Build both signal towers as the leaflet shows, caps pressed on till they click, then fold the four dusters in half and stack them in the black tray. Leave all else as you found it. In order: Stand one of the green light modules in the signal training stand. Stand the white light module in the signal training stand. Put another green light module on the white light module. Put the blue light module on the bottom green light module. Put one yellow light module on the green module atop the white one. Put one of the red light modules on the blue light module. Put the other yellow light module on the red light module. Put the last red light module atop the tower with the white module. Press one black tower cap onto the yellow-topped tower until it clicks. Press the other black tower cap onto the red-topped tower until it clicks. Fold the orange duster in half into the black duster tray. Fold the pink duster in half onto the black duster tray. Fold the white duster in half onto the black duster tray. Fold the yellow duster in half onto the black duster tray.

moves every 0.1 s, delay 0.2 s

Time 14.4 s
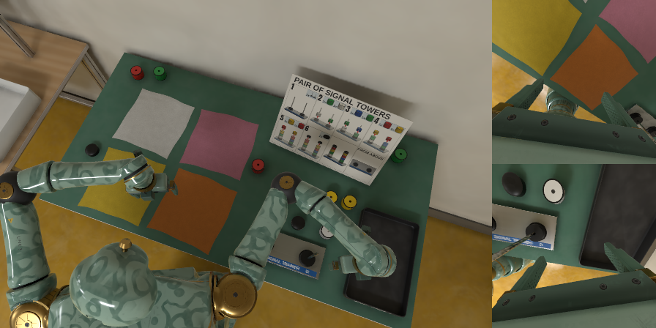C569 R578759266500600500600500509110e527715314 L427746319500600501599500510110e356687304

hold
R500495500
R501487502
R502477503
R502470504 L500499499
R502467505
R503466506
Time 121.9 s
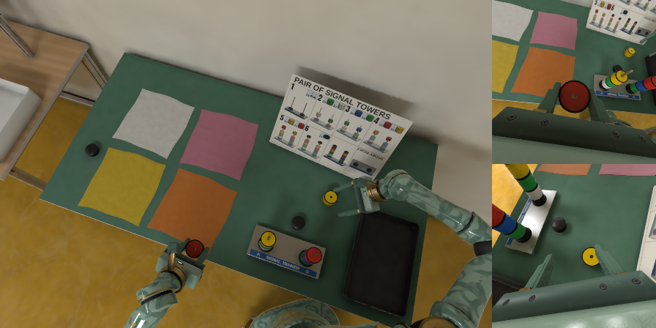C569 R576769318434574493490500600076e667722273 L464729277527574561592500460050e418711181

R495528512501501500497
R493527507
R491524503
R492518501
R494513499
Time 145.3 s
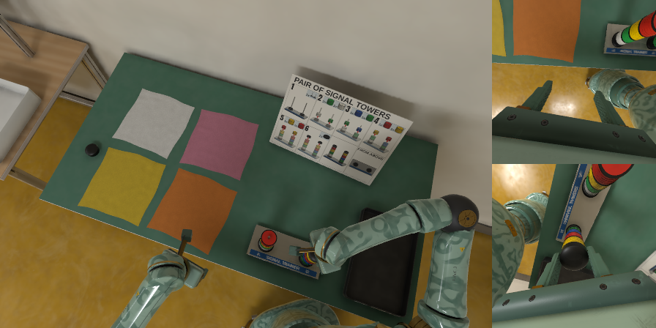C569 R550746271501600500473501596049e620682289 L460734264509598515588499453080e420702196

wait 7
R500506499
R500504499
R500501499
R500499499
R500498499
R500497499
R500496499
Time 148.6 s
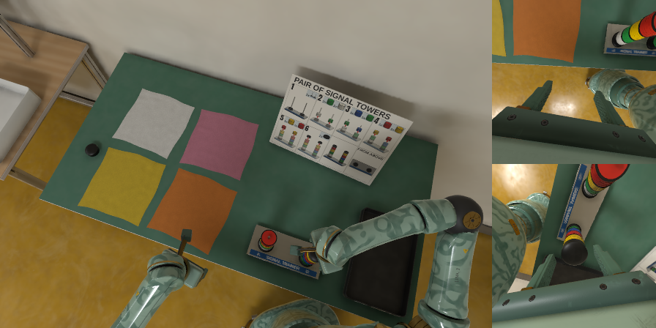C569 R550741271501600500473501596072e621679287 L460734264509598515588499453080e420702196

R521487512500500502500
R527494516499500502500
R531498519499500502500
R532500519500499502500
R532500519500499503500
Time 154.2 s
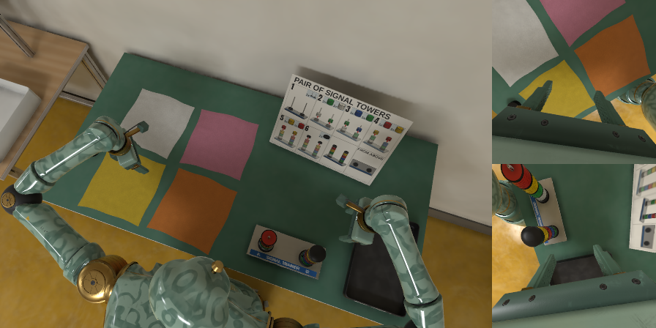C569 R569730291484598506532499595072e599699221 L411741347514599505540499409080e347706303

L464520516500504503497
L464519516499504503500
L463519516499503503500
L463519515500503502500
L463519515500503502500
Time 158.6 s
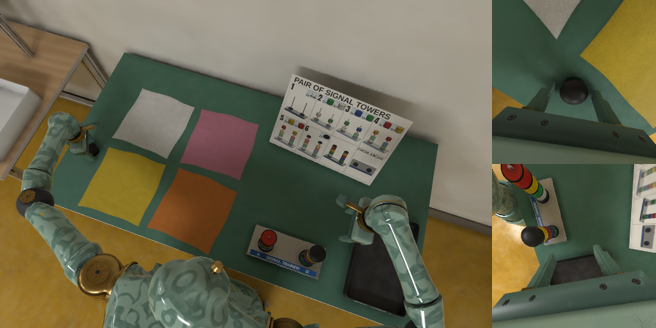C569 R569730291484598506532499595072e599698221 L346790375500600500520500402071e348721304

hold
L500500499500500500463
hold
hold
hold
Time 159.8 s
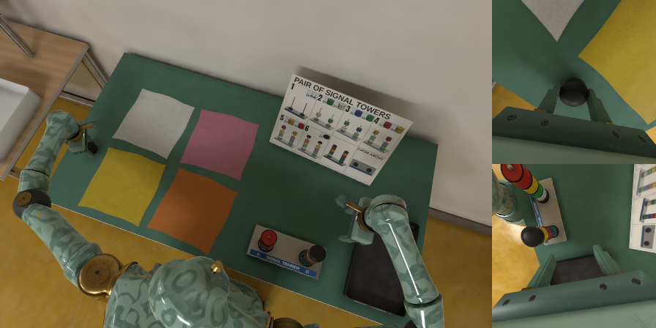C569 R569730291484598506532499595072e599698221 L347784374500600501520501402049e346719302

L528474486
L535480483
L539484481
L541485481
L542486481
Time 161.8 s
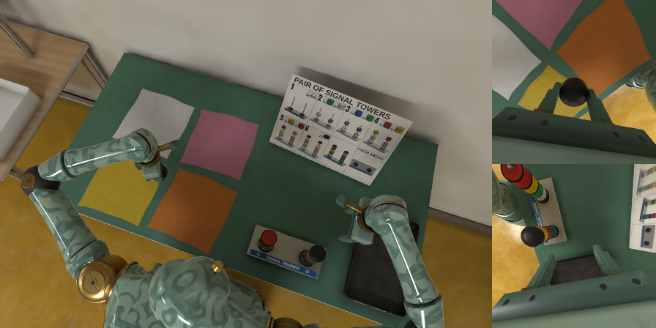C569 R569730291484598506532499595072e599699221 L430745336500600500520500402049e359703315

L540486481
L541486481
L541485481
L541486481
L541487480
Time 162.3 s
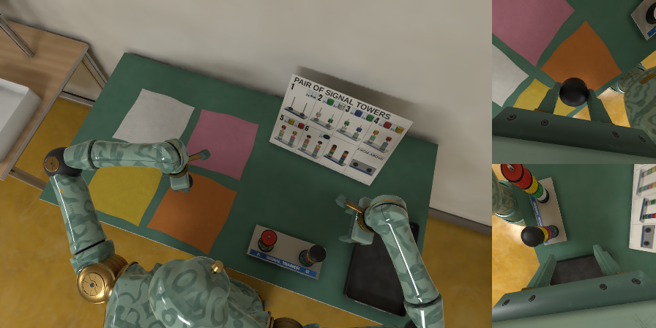C569 R569730291484598506532499595072e599699221 L453738325500600500520500402049e378693323

L541489480
L541491479
L541495477
L541498476
L541499477
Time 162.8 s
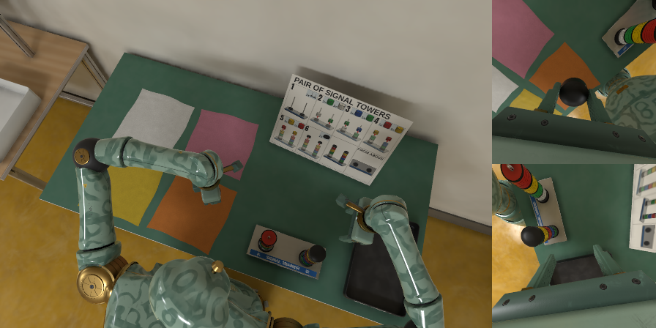C569 R569730291484598506532499595072e599699221 L476732314500600500520500402049e402683326

L540499477
L540499476
L541499476
L541499476
L541500476
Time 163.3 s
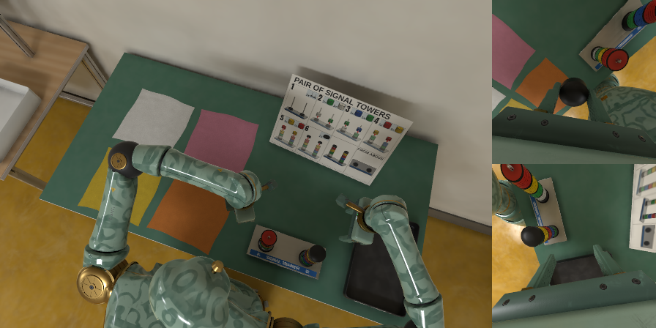C569 R569730291484598506532499595072e599699221 L498732301499600500520500402049e426679321

L537500478e536504483
L533499481
L525499486
L518499490
L510499494
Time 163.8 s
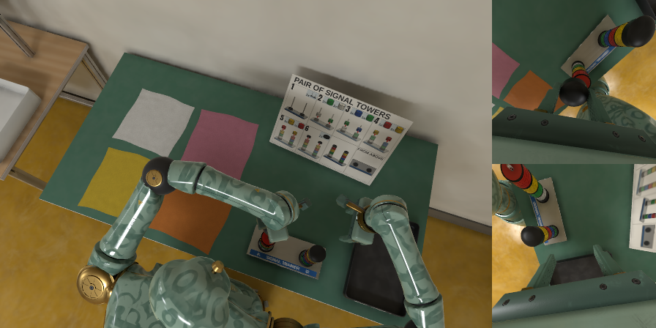C569 R569730291484598506532499595072e599699221 L518732289499600500520500402049e448679311

hold
hold
hold
hold
hold
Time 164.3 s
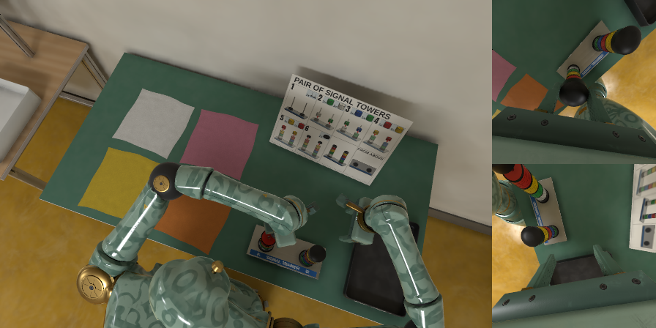C569 R569730291484598506532499595072e599699221 L522732287500600500520500402049e452679308

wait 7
L495504498
L492509496
L491511495
L491511495500500501500
L490511495
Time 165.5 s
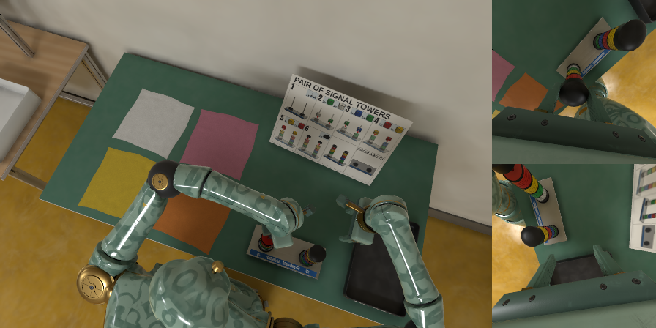C569 R569730291484598506532499595072e599699221 L520735286501600500520500402049e451680309

L491510496
L494509498
L498508499
L500506499
L500506499
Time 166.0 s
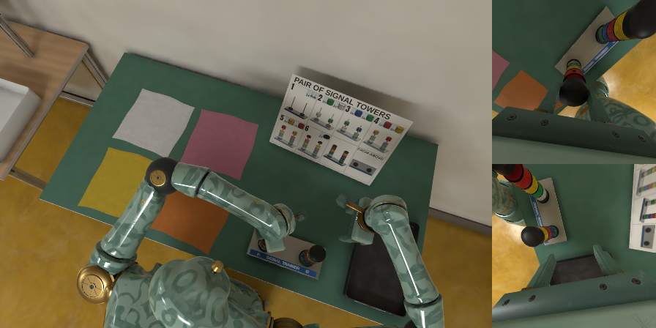C569 R569730291484598506532499595072e599699221 L516740284500600500520500402049e449682312

L500506499501500500500
L499505500
L499504500
L500504499
L500504499
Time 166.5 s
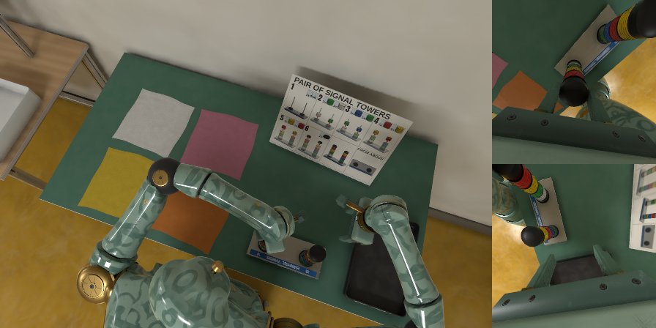C569 R569730291484598506532499595072e599699221 L516744284500600501520501402049e450684312

L499503499
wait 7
L499502499
L499503499
L499505499
L499506499
L499507499
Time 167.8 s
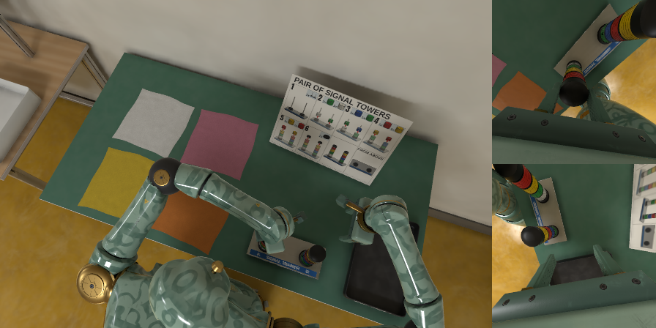C569 R569730291484598506532499595072e599699221 L516745284500600501520501402049e450685313

L499508499
hold
hold
hold
hold
hold
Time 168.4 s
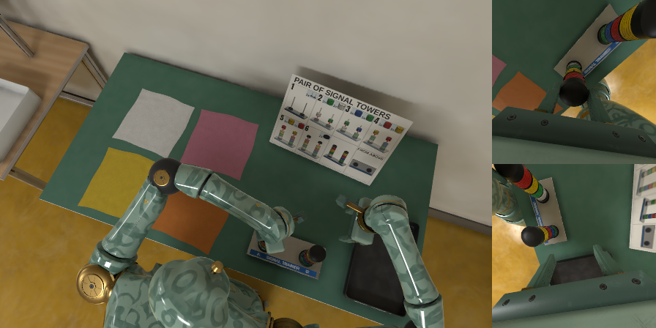C569 R569730291484598506532499595072e599699221 L516746284500600501520501402049e450685313

hold
hold
L499506499
L499504499
L499502499
L499500499
L499498499
L499497499
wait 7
L499497499500500500521
hold
hold
hold
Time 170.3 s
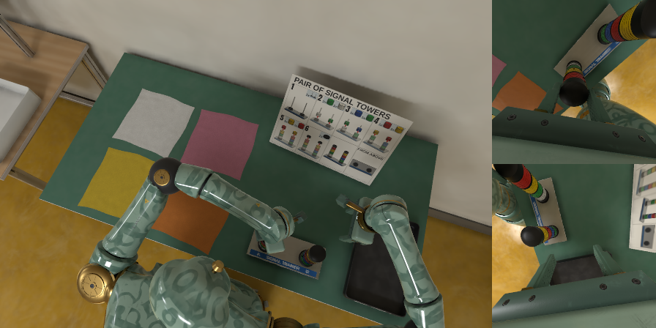C569 R569730291484598506532499595072e599699221 L516746284500600501520501402051e450685313

hold
hold
hold
R490499502500500499500 L499489499
R480500505500500498497 L499478500
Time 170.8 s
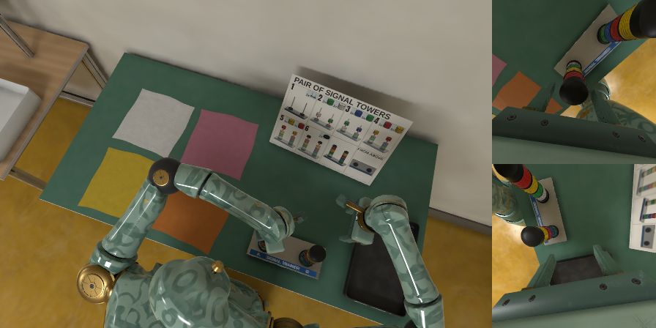C569 R569730291484598506532499595072e599699221 L516745284500600501520501402070e450684313

R470500507499501498500 L495472502500501500500
R463500509499501498500 L489472505500502500500
R460500510499500497500 L478482510500504500500
R460500510499500497497 L469494514500506500497
R460499510499501498500 L463501516499507500500e467507521
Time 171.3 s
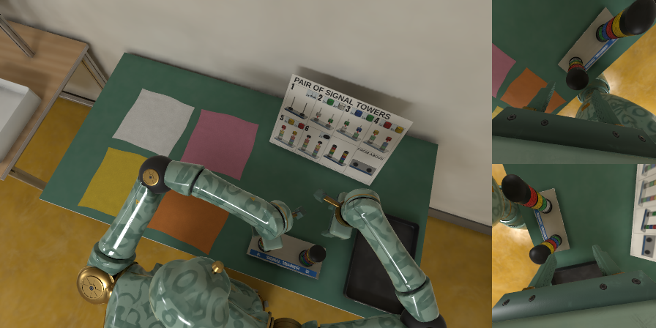C569 R555731295488599505533499594069e597695229 L513733286500600501518501402070e446678312

R461499510499501498500 L461504517499507501500
R460500510499500497500 L460505519500507501500
R460500509499500497497 L459505519500507501500
R460500509499501498500 L460505518500508501500
R460500510499501498500 L460505517500508501496
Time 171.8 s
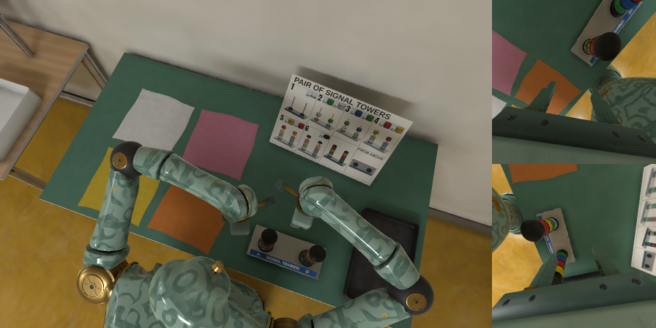C569 R533731300494600502534500594063e589687246 L492734295500600500505500400067e427680322

R461500510500500498500 L460505517500507501500
R461501509500500497497 L459505518500507501495e458515506
R462504508499501498500 L459505518500507501500e456517504
R463509506499501499500 L460505518500508500500
R464516503 L461506518500508500500
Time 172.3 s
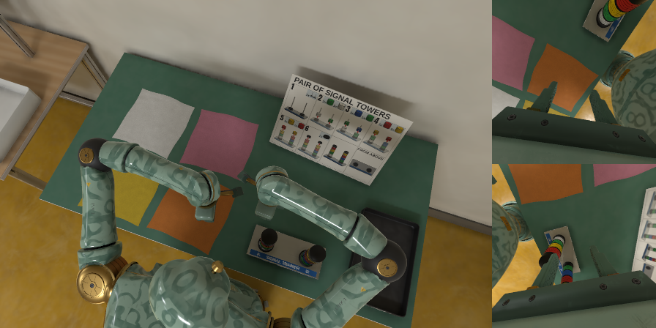C569 R511732305499600500535500594060e573679263 L470736305500600500491500400062e403687327

R466521501501501500500 L462508517500507501500
R467523501 L465515515500506501497
R467523500500501501496 L469522513500506501500
R468524500500501501500 L473528512500505501500
R470526500501501500500 L475533510500505501500
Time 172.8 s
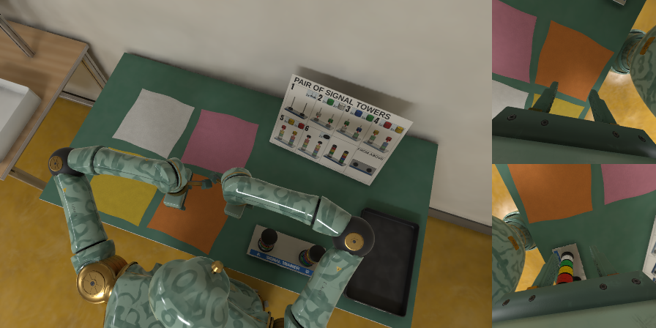C569 R491742306501600500536500593060e558680276 L450742315501600500477500403059e379696325

R475529500501501500500 L476534509500505501500
R480532500 L477534510500504500500
R486536499 L477534510501504500497
R490538499 L477533509501505500500
R492536499 L479531508500505500500
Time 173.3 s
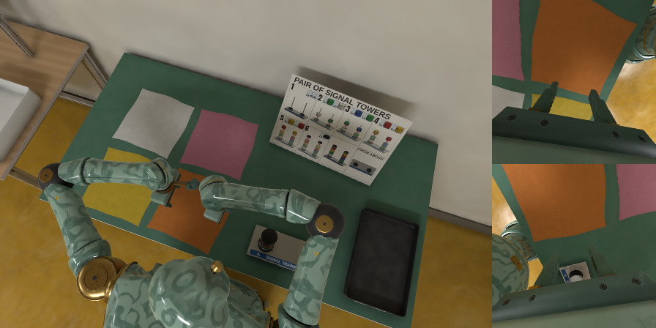C569 R476759306501600500538500593056e546688285 L436761321500600499468499405059e365712319

R493533500 L481528508500504500500
R495525499500501500500 L485521506
R496517499 L490514504501502500500
R498509499 L494507502
hold
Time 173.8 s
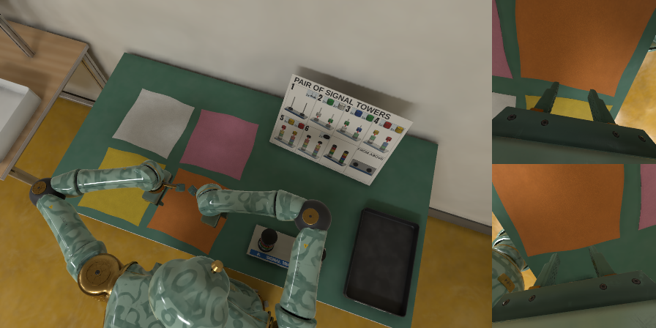C569 R472776306501600500539500592056e541699290 L425776326500600499461499408056e355721311

hold
hold
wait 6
R499508499 L501508500
R498517498 L501516500
R497520498500501501500 L501518500
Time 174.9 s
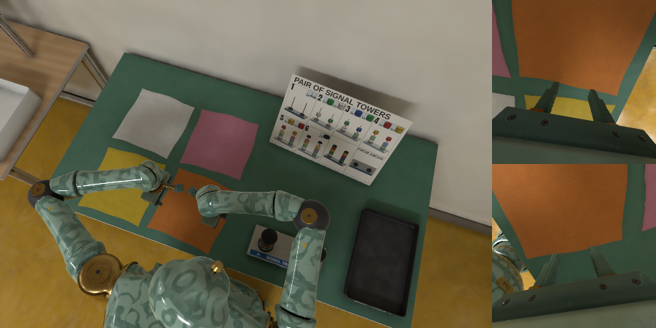C569 R472777306500600500539500592056e540701290 L424778326500600500461500408056e354722310

R497519498 L502517500
R497519497 L501517500
R497518497501501500500 L501516500
R498513498 L500512500
R499506499500500500500 L500506500
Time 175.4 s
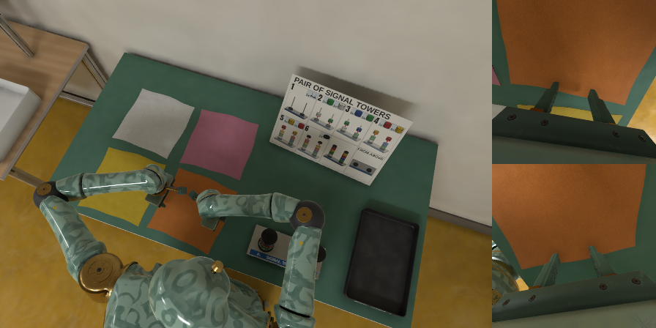C569 R470788305499600500540500592056e538708292 L425787326500600500461500408056e355726310

R500503499 L500503499
R500503499 L500503499
hold
hold
hold
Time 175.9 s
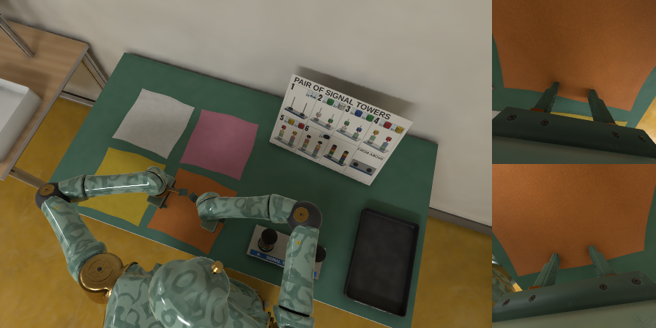C569 R470791304500600500540500592055e537711292 L425791327500600500460500408056e355728310

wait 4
R500502499501500500495 L500502499499499500495
R500502499501500500490 L500502499499499500490
R500502500500500499490 L500502499500500500500
R501502501 L500502499500500500497
R501502501501500500497
